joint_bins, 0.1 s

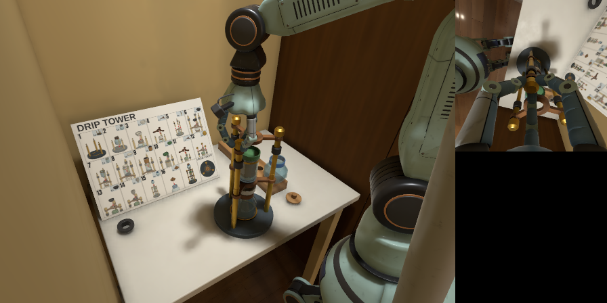R joints -15 -12 117 -3 66 46, 306 79 315, 0 0 -100, 87 -50 0, 19, tips 0 -17 146, 17 7 146, -13 10 146. Torso joints 217. Base. Camera 15 539 659, 48 -67 -56, -80 -60 4

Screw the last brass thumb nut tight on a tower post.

128 128 128 128 128 140 8 128 128 128 128 128 128 127 127 128 128 128 128 128
